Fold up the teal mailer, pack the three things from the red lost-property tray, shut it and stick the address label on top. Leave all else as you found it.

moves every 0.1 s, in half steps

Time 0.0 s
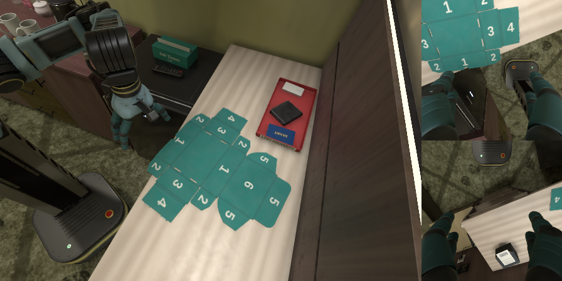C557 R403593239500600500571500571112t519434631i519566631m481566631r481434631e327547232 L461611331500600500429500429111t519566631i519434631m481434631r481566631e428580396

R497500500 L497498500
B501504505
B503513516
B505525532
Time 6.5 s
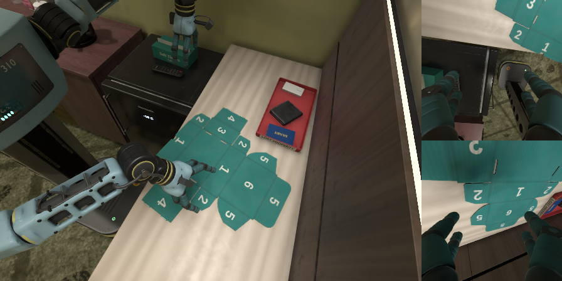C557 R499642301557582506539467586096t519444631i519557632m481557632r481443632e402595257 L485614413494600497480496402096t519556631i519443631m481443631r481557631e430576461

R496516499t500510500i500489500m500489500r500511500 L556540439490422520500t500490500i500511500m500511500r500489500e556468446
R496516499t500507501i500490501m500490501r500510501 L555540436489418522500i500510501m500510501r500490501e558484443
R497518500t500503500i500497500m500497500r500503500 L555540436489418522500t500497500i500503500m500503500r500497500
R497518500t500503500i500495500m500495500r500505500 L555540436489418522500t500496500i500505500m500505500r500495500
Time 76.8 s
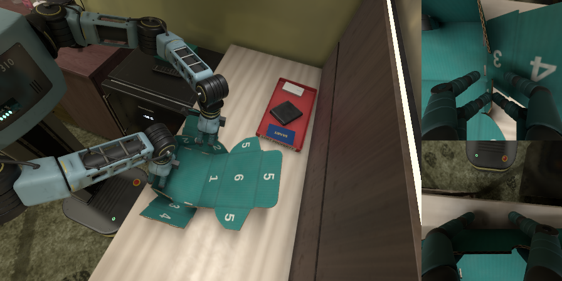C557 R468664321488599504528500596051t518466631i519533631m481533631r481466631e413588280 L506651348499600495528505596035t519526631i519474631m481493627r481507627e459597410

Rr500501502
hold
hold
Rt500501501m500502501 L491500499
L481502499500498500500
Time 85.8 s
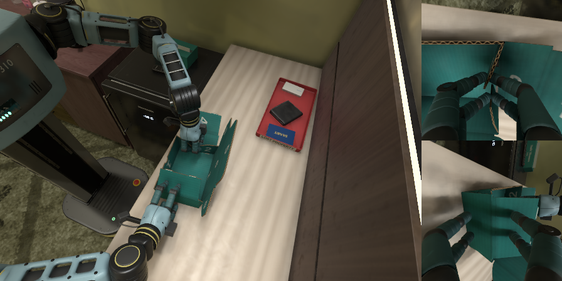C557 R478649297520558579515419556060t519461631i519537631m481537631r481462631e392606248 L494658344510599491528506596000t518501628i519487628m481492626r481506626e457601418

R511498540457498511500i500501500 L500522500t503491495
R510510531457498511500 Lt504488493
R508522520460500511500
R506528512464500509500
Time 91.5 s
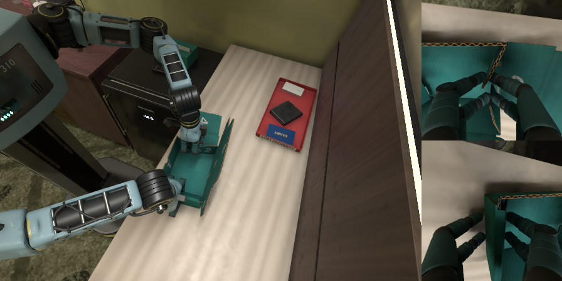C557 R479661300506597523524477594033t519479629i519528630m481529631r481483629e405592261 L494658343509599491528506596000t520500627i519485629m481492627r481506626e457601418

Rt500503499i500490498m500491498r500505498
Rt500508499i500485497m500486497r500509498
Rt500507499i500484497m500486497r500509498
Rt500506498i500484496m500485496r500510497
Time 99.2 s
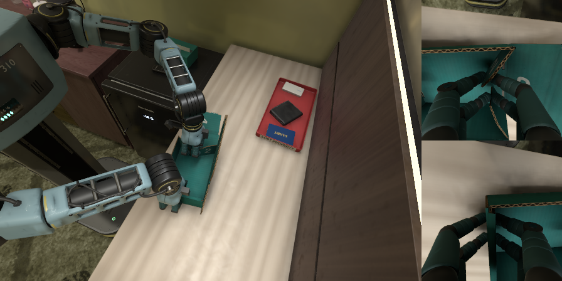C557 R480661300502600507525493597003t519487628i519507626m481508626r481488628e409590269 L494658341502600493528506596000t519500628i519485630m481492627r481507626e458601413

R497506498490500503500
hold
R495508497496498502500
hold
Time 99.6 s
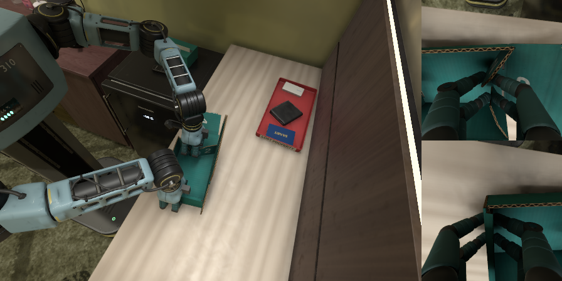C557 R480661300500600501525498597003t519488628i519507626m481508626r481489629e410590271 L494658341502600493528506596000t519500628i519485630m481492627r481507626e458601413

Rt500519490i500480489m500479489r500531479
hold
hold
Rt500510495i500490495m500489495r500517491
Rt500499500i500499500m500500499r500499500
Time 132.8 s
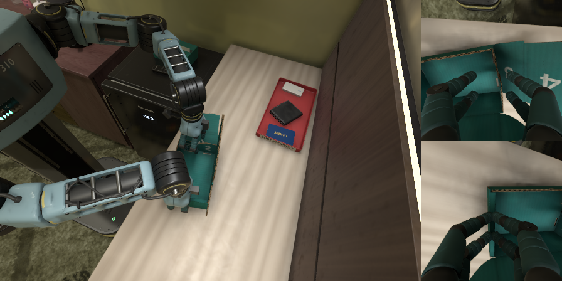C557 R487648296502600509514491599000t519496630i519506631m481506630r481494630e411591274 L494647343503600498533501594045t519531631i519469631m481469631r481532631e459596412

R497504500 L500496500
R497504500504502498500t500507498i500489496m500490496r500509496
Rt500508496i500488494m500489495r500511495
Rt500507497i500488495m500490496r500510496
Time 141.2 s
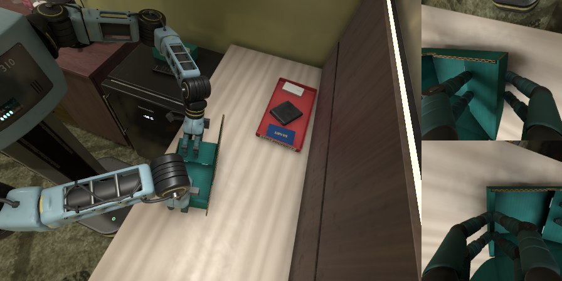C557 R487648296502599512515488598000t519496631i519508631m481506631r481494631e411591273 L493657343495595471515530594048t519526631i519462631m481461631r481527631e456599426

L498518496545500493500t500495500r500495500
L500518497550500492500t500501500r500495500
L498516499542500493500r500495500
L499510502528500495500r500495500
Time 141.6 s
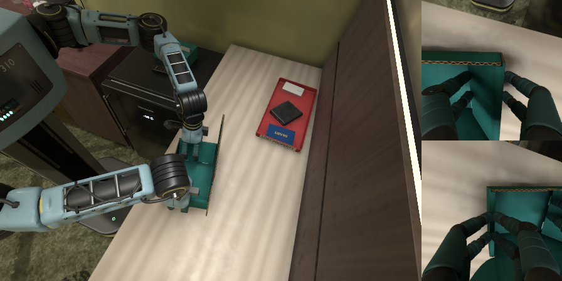C557 R487648296502599512515488598000t519496631i519508631m481506631r481494631e411591273 L493659343499600494516506599047t519525631i519462631m481461631r481522631e458596415

L499506504514500498500t500495499i500507500m500507500r500494499
L500504507t500492498i500510499m500509499r500493498
L500502507503500500500m500509499
L500500507t500495499i500509499m500509499r500494498
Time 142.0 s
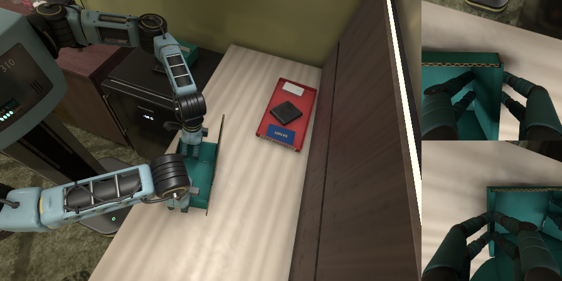C557 R487648296502599512515488598000t519496631i519508631m481506631r481494631e411591273 L493660345500600500516500599036t519518629i519466631m481466631r481517630e459596413

L500500507t500495500i500510499m500510499r500492498
L500500507t500495500i500511499m500511499r500492498
L500500507t500494499i500512498m500512498r500490497
Lt500493498i500513497m500513497r500489497
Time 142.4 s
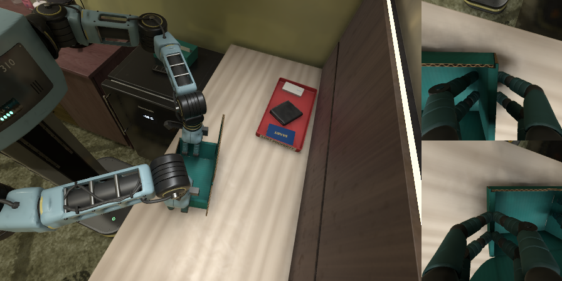C557 R487648296502599512515488598000t519496631i519508631m481506631r481494631e411591272 L493660346500600500516500599022t519513629i519474630m481473631r481511629e459596414

Lt500493498i500513497m500513497r500488496
L498498499t500493498i500513497m500513497r500487496
Li500514496m500514496r500487495
Lt500493498i500515496m500515496r500485494
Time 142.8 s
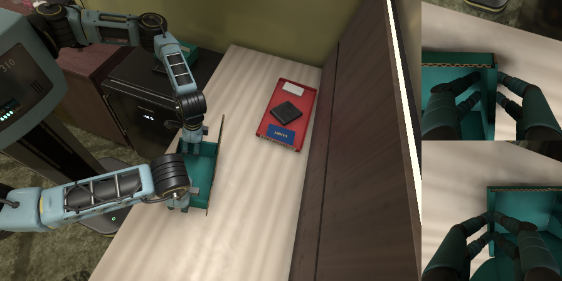C557 R487648296502599512515488598000t519496631i519508631m481506631r481494631e411591272 L493660346500600500516500599017t519510629i519477630m481477630r481510629e459596414

Lt500492497i500515496r500484493
Lt500492496i500514495m500514495r500484492
Lt500492496r500483491
Lt500492496i500511496m500511496r500483491
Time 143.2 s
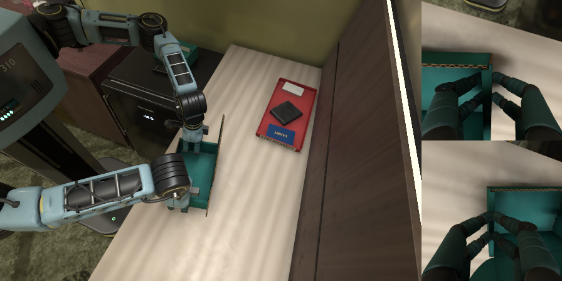C557 R487648296502599511515488598000t519495631i519507631m481506631r481494631e411591272 L493660347500600500515500599005t519506627i519485628m481485628r481506627e459596414

Rt500506497m500491496r500508496 Lt500491497i500512496m500512496r500481491
Rt500507497i500490495r500509496 L497498493497502500500t500489495i500513495m500513495r500479489
Rr500508496 L498498496486502502500t500488495i500514494r500479488
Rt500506498i500491496m500492497r500508497 L497496500474500506500i500516493m500515493r500478486
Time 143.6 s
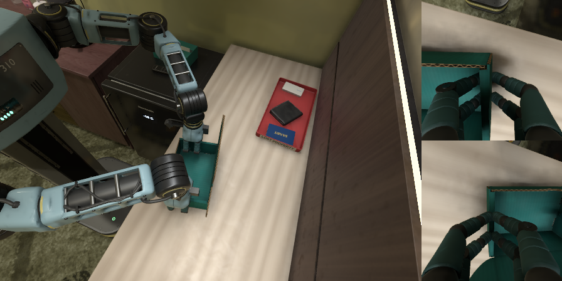C557 R487648296502599511515489598000t519495631i519507631m481506631r481494631e411591272 L493660347500600498516502599004t519505628i519485628m481485628r481505628e458596415

L496494502464500506500t500488494i500517493m500517493r500477486
Rt500507497i500490496m500491496r500509496 L498494503462500505500t500488494i500519492m500518492r500476485
Rt500508497i500489495m500490495r500510495 L499494502472500505500t500487494i500521490m500520491r500476485
Rt500509496i500487494m500489494r500512494 Lt500488493i500523488m500523489r500476484
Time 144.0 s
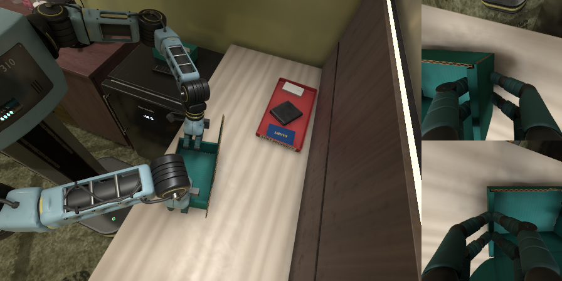C557 R487648295502599511515489598000t519495631i519507631m481505631r481494631e411591272 L493660347496597478515523596003t519503627i519483630m481483630r481502627e456598425

Rt500510496i500486494m500487494r500513494 Lt500488493i500525487m500525487
Rt500510495i500485493m500486493r500514493 Lt500487493i500526486m500526486r500476483
Rt500511495i500484492m500485493r500515493 Lt500487492i500527485m500527485r500475482
Rt500512494i500483491m500484492r500516492 L498498496500502500500t500486492i500528484m500528484r500474481
Rt500513494i500482490m500483491r500517491 L496500495510502497500i500529483m500529483r500473480
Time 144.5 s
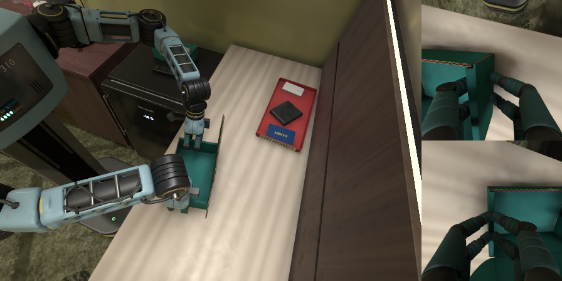C557 R487648295502599511515489598000t519495631i519506631m481505630r481494631e411591272 L493660347496597477515523596003t519503627i519483630m481483629r481502627e456598425

Rt500514493i500481489m500482490r500518490 L496502492522502496500t500485491i500530482m500530482
Ri500480489m500481489r500520489 L497504490531500495500
Rt500515492i500479488m500480488r500521488 L497506490536500494500
Rt500516492i500478487m500479488 L497506490537500492500
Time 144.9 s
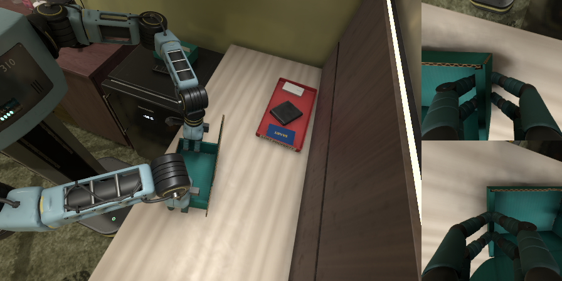C557 R487648296502599511515489598000t519495631i519506631m481505630r481494630e411591272 L493661347499600495515505599003t519503627i519484629m481484629r481503628e458597418

Rt500517491i500476486m500477486r500523486 L497506490536502494500i500529483m500529484r500471478
Ri500475485m500476486 L497506490531500495500
Rt500518490i500474484m500475485r500525485 L496508492522500496500i500527484m500527485r500470476
Rt500519490m500474484r500526484 L496508495514500498500
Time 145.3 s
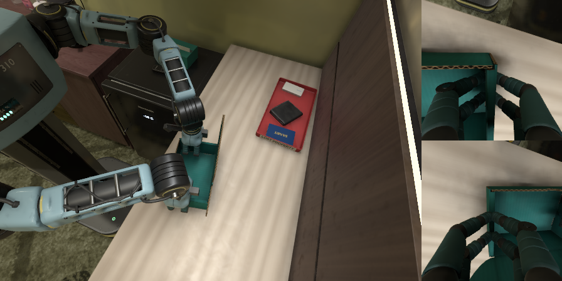C557 R487648296502599511515488598000t519495631i519506631m481505630r481495630e411591273 L493661347502599512515488598003t519505628i519486628m481485628r481504628e459596409

Rt500519489i500472482m500473483r500527483
Rt500520488i500471481m500472481r500527481 L498508496t500482489i500526486m500526486r500469475
Rt500521488i500470480r500528481
Rt500521487i500470479m500470480r500529480
Rt500522487i500469478m500470479r500530479 L498510496503502500500
Rt500523486i500468477m500469478r500531478 L496512495511502498500
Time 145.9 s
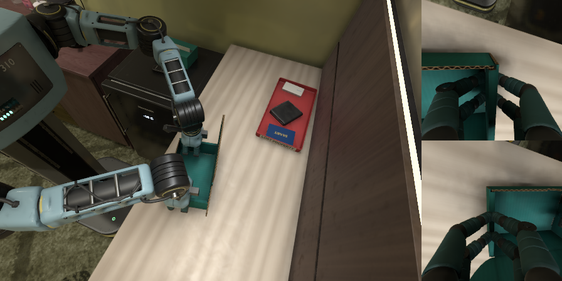C557 R487648296502599511515488598000t519496630i519506630m481505630r481495630e411591273 L493661347503599513515487598003t519505628i519486628m481485628r481504628e459596408

Ri500467476m500468476r500532476 L497516493521502498500
Rt500524485i500466475m500467475r500533476 L497520493527500497500
Rt500525484i500465474m500466474r500534474 L497522493528500498500i500527484m500527484r500470477
Rt500525483i500465472m500466473r500534473 L496522495521500498500
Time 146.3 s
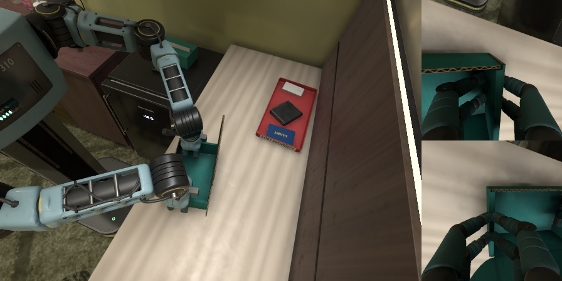C557 R487648296503599511515488598000t519496630i519506630m481505630r481495630e411591273 L493661346504597525515474595003t519506628i519487627m481487627r481505629e459595400

Ri500464472m500465473
Lt500480488i500525487m500525487
hold
hold
L497518500493500503500t500489494i500513494m500513494r500482490
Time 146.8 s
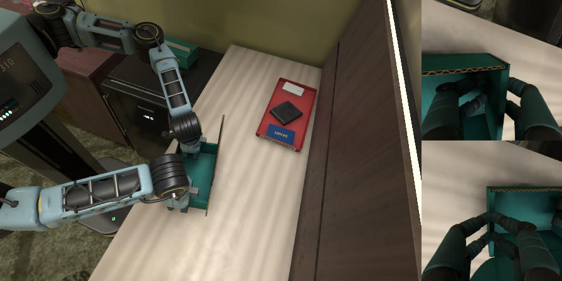C557 R487648296503599512515488598000t519496630i519505630m481505630r481495630e411591273 L493661346505595530515470594002t519507629i519488626m481488626r481506629e459595398

L497516500482500504500t500500501i500500499m500500499r500500499
L497514500471500506500t500502500i500498500m500498500r500502500
L497510500465500507500t500503500i500496501m500496501r500503500
L498502499464500506500i500497501m500497501r500501500
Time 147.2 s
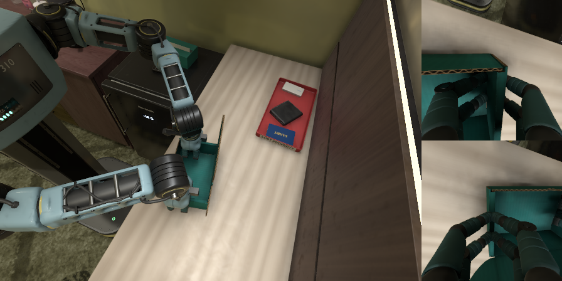C557 R487648296502599512515488598000t519496630i519505630m481505630r481495630e411591273 L493663346503599516515484597007t519510629i519486626m481486626r481510629e459596405

L498494499467500506500
L500492500478500504500i500501500m500501500
L500494500488500503500i500504499m500504499
Lt500498499i500506499m500506499r500498499
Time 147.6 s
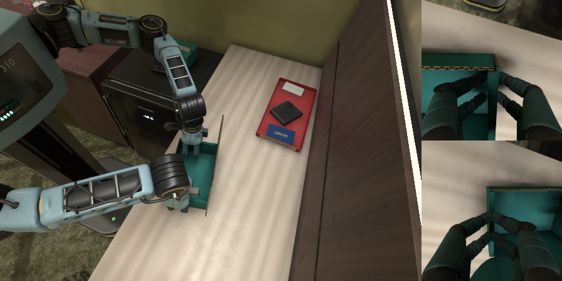C557 R487648296502599512515488598000t519496630i519505630m481505630r481495630e411591272 L493662346500600501516499599010t519512629i519486626m481485626r481512630e459597413

hold
L498500499r500497499
Lt500506500i500496501m500497501r500506499
Lt500513501i500488503m500488503r500513500
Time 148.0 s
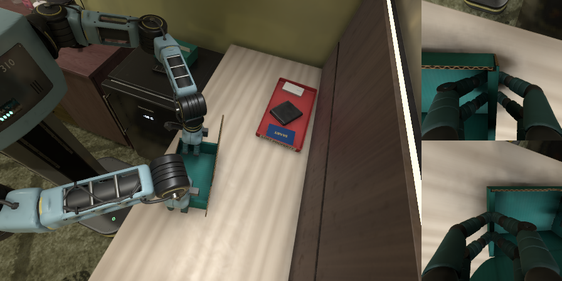C557 R487648296502599512515488598000t519496630i519505630m481505630r481495630e411591272 L493662346500600500516500599007t519512629i519489626m481488626r481512630e459597413

Lt500516501i500484504m500484504r500516500
Lt500509502i500488504m500488504r500511502
Li500494502r500505501
Li500498501
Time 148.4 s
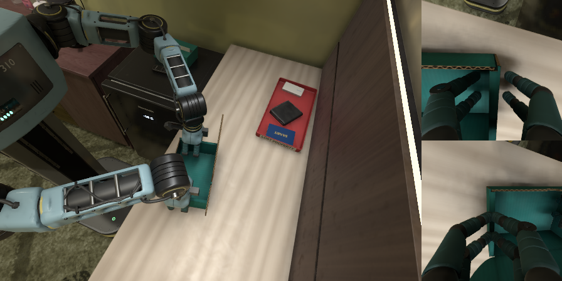C557 R487648296502599512515488598000t519496630i519505630m481505630r481495630e411591272 L493662346499600500516500599036t519527631i519475630m481475630r481526630e459597413

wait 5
L500502500
hold
hold
hold
L498482499t500494500i500504500m500505500r500495500e500484503
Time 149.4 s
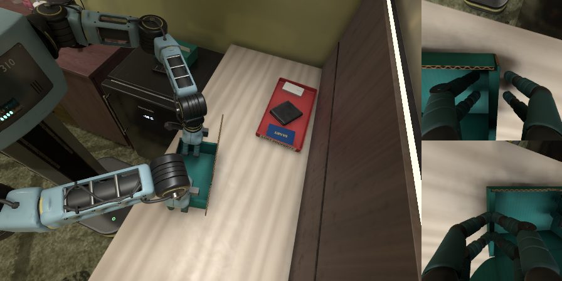C557 R487648296502599512515488598000t519496630i519505630m481505630r481495630e411591272 L493662346499600500516500599036t519527631i519474631m481473631r481527631e459597413

Re502498504 L498460499r500490500
L498442499t500494499i500504500m500505500
L497438500t500494499i500504500m500505500r500496500
L497440500t500496500i500504500m500505500r500497500
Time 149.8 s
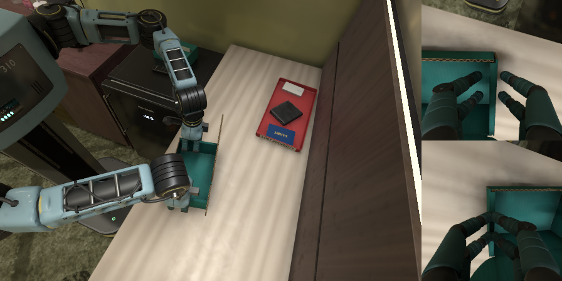C557 R487648296502599512515488598000t519496630i519505630m481505630r481495630e411590272 L493654346500600500516500599025t519519631i519478631m481479631r481518631e459593414

L500446500i500504500m500505500
L507458500i500501500m500501500r500499500
L513470499t500496498i500506498m500506498r500493498
L511484498t499500500i500502500m500501500r500499500
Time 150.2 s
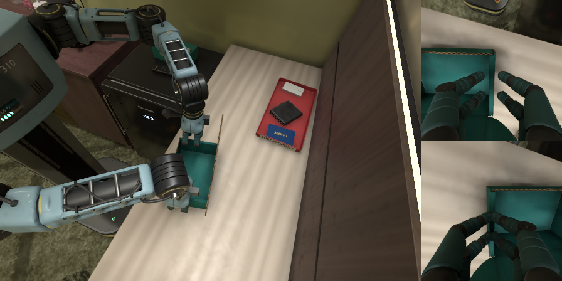C557 R487648296502599512515488598000t519496630i519505630m481505630r481495630e411590272 L494646346500600500516500599018t519516631i519482630m481483631r481516631e459590414

L506494499
Lt500502501
Lr500502501
hold
Lt500495500i500504500m500505500r500496500
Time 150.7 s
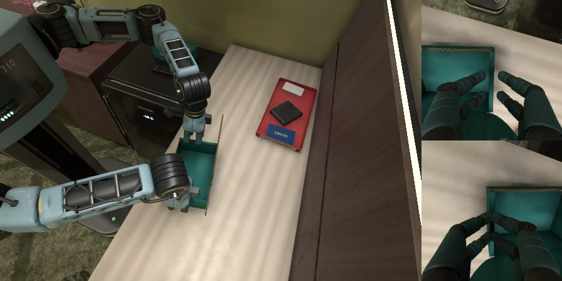C557 R487648296502599512515488598000t519496630i519505630m481505630r481495630e411590272 L495645346499600500516500599017t519517631i519483631m481484631r481516631e459589413

L500500500
L500502500t500495500r500495500
L500502503t500495500i500504500m500505500r500495500
L500504503t500495500i500504500m500505500r500496500
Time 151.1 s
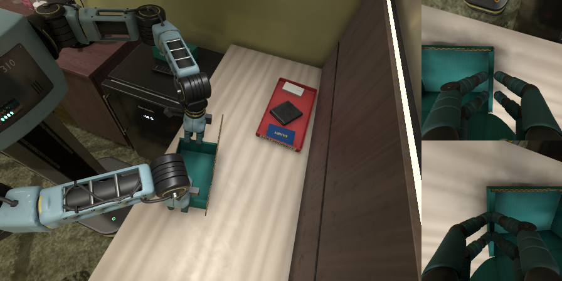C557 R487648296502599512515488598000t519496630i519505630m481505630r481495630e411590272 L495645346499600500516500599008t519511631i519487631m481489631r481511631e459589413

Lt500495500r500495500
L499504502t500495500i500504500m500505500r500495500
L499504502i500504500m500504500r500495500
L499504502
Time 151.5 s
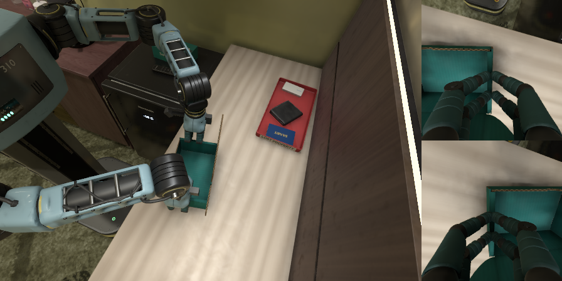C557 R487648296502599512515488598000t519496630i519505630m481505630r481495630e411590272 L495646347499600500516500599000t519505631i519491631m481493631r481507631e459590414

L500508500i500504501
L500514500t500496499i500504499m500505498r500495498
L500518500t500494497i500507497m500509496r500492496
L500520500t500495498i500505497m500507497r500493497
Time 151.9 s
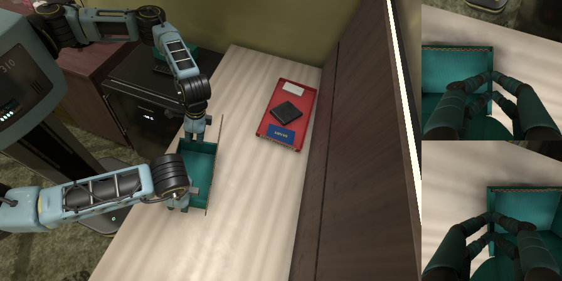C557 R487648296502599512515488598000t519496630i519505630m481505630r481495630e411590272 L495647347500600500516500599000t519505632i519493631m481494631r481506632e459590414

L499524502
L500530503
L499534504502500501500t500492496i500511495m500511496r500487494
Rr500534473 L499538504t500483490i500525485m500525486r500473483
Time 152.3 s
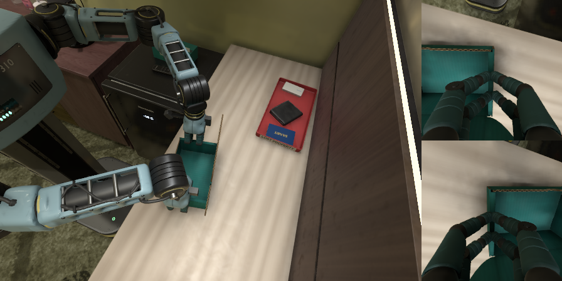C557 R486648296503599512515488598000t519496630i519505630m481505630r481495630e411590273 L495648346501600499516501599000t519504631i519492631m481495630r481506632e459591414

Lt500475483i500536473m500535474r500463471
Lm500536473r500463470
L502528504t500475484
L500518503
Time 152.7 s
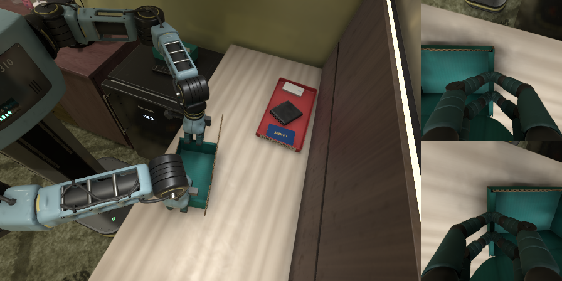C557 R486648296503599512515488598000t519496630i519505630m481505630r481495630e411591273 L495648346501600499517501599000t519504630i519494630m481495629r481505631e459591414

L500512503
L500508500
hold
Lr500464471
hold
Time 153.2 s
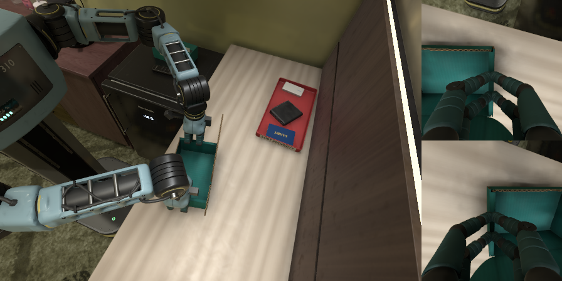C557 R486648296502599512515488598000t519496630i519505630m481505630r481495630e411591273 L495648346501600500516500599000t519504630i519494630m481496629r481505631e459591414

hold
R501500498494502501500 L500508500
R502492497486504502500
R502488497477504505500t500524484i500465473m500466474r500534474
R500488500469502505500t500524485i500465474
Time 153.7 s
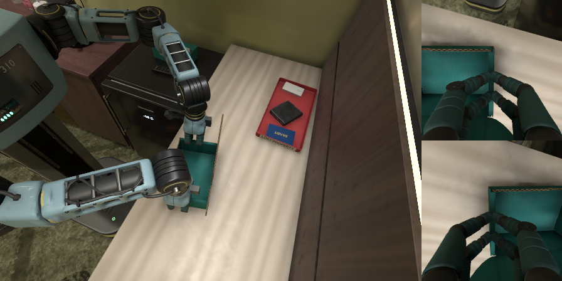C557 R487647295501600505516495599000t519496630i519506630m481504630r481495630e412589275 L495648346500600500516500599000t519504630i519494630m481496629r481505631e459591414

R499494502475500504500t500525484i500464472m500466473r500534473
R498502503483500503500
R499510502
R498516499
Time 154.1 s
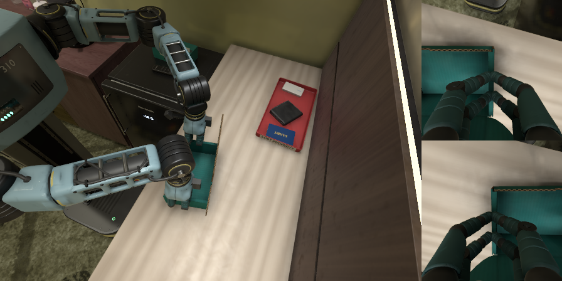C557 R487647295499600493517507598000t519496630i519506630m481505630r481495630e413588281 L495648346500600500516500599000t519504630i519494630m481496629r481505631e459591414

R498520499
R498524499t499520488i500471480m500472480r500528480
R498530499t499514493i500480488m500480488r500519488
R498536499t500507496i500490494m500490494r500510494
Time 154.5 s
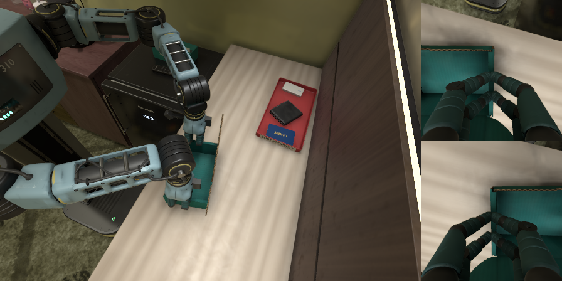C557 R487647296499600493517507598000t519495630i519505629m481504629r481494630e413589281 L495648346501600500516500599000t519504630i519494630m481496629r481505631e459591413

R498542496t500501499i500500499m500500499r500501498
R498544496i500501500m500501500r500502499
Rt500502499
R499536492t500506497i500498501m500499501r500508496 L500508500
